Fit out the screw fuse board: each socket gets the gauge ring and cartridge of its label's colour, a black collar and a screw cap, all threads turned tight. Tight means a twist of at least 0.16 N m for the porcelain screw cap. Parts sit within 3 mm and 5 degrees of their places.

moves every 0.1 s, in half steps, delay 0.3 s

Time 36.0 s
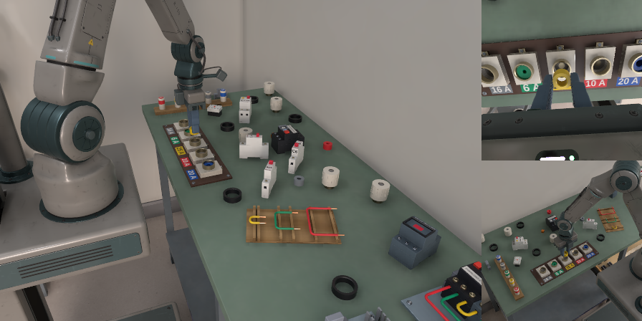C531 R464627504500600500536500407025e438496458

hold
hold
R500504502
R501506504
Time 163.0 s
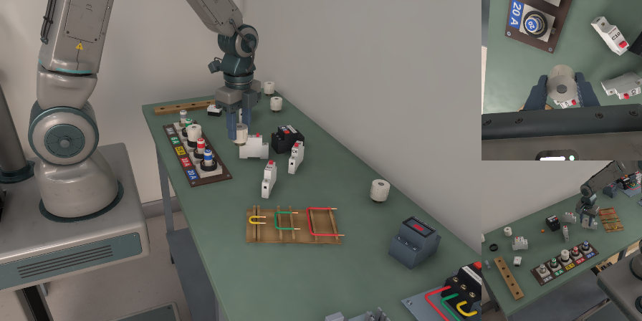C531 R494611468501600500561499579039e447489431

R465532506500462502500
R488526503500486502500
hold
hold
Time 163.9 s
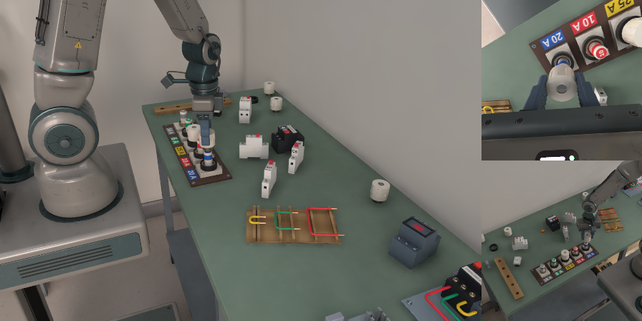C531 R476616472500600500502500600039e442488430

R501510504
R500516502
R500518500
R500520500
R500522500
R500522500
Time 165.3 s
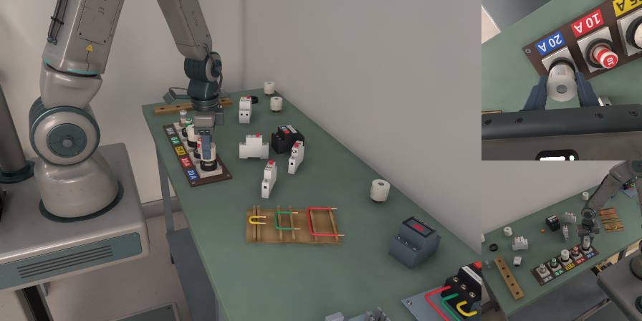C531 R476627472500600500502500600039e451492436

R502504500500596500500
R502504500500620500500
R502504500500622500500
R502504500500624500500e476502530
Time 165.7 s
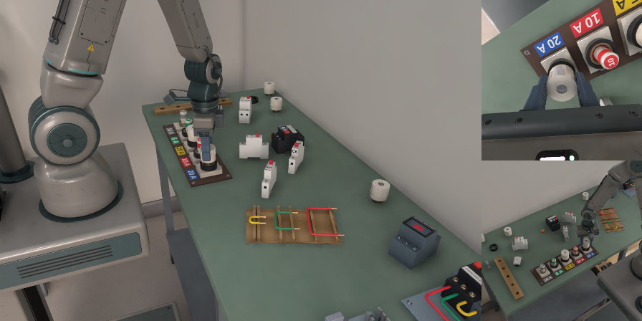C531 R476628473500600500513500599039e451492438

R502504500500624500500
R502504500500624500500
R502504500500624500500
R502504500500622500500
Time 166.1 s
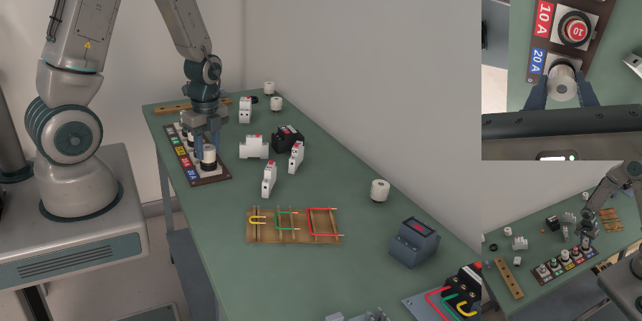C531 R476628473500600500583500556039e446492442

R502506500500622500500
R502506500500624500500
R502506500500624502500
R502506500502624501500
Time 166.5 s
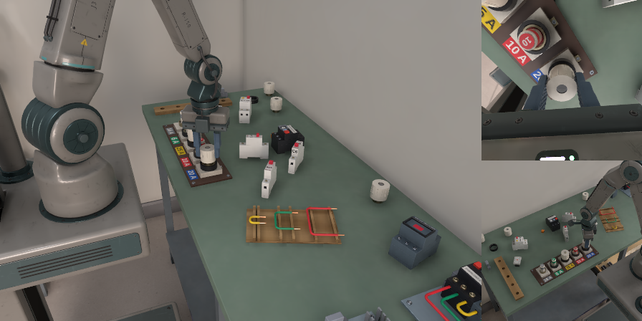C531 R476628473500600500596500473039e442492447

R500506500502622500500e478508530
R500506500500622502500
R500506500500624502500
R500506500502624500500
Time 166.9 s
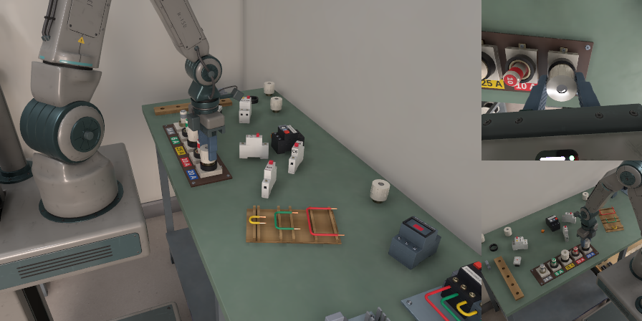C531 R476628472500600500542500409039e438493452

R500506500502622500500
R500506500502622500500e476514537
R500506500502624500500
R500506500502624500500
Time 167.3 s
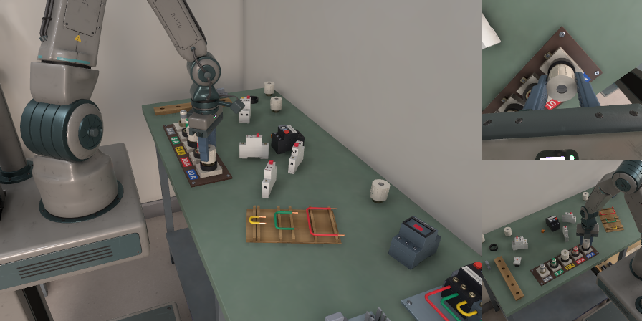C531 R476628472500600499458500409039e433494457

R500506500502616500500
R500506502502574500500
R500506502502532500500
hold
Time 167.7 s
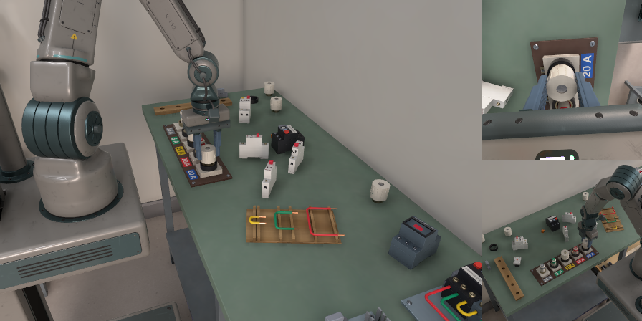C531 R476628472500600499404500473039e427497464

hold
R500500500500500500500
hold
hold
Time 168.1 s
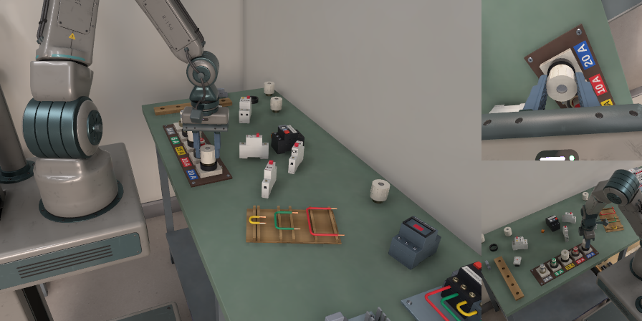C531 R476628472500600500400500506039e425498467

hold
R500500500500500500514
hold
hold
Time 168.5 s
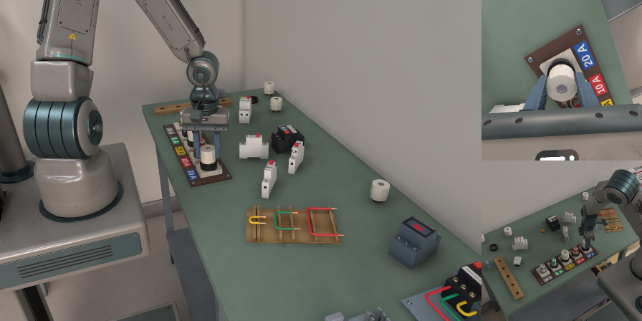C531 R476628472500600500400500506038e425498467

hold
R500500500500496500500
R500500502500462500500
R502500501502418500500
R502500500502390500500
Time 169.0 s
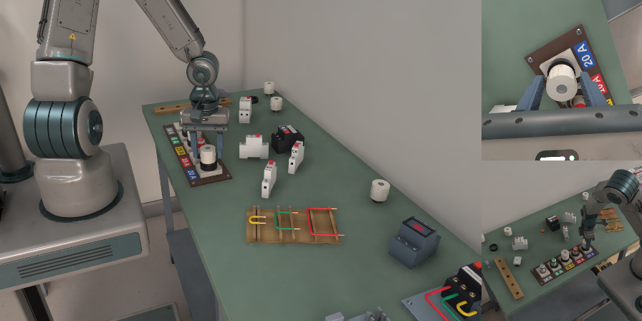C531 R476628472500600500400500506052e425498467

R500500498500384500500
R498500500500382498500
R500500502500382498500
R500498500500384500500
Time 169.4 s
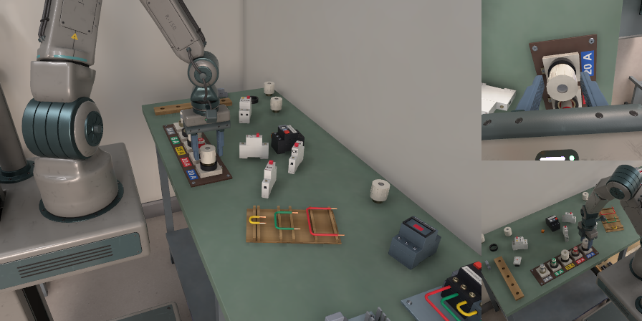C531 R477628472500600500409500459053e429496462

R500498500500384500500
R500500500500382500500
R500500498500382500500
R502500500500384500500
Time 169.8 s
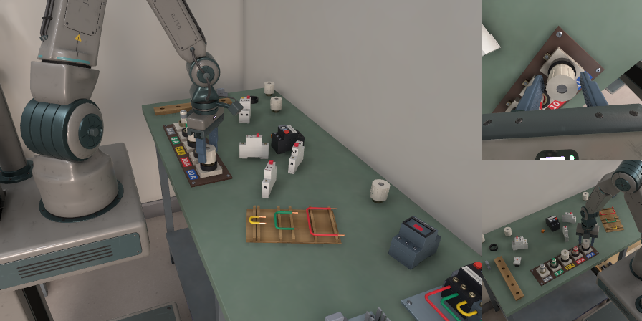C531 R476628472500600500470500405053e434494456

R500500500500384498500
R500500500500382498500e515498484
R500500498500382500500
R500500500500384500500
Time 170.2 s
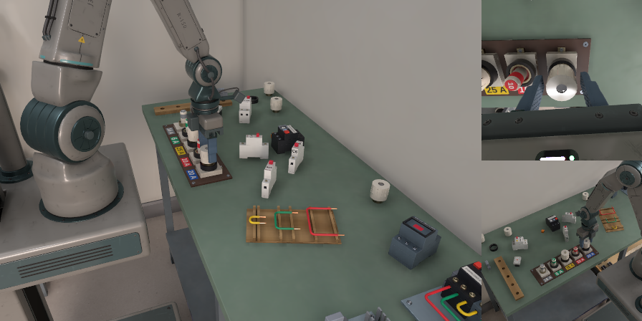C531 R476628472500600500550500414053e439492450

R502500500500384500500
R500500500500382498500
R500500500500382498500
R500500500500384500500
